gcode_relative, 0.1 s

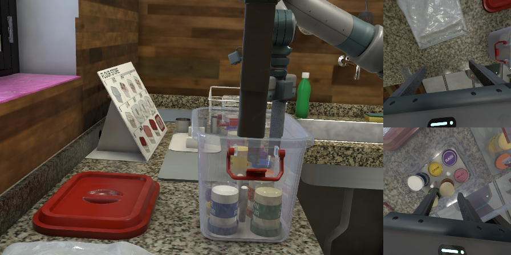R 445 149 146, 0 0 -100, -59 -80 0, 63. L 481 556 310, 0 0 -100, 0 -100 0, 128. Base. Camera 485 1005 392, 13 -96 -23, -99 -14 4

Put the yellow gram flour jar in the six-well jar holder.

T1 G91 G1 X0.1 Y-0.9 Z23.2
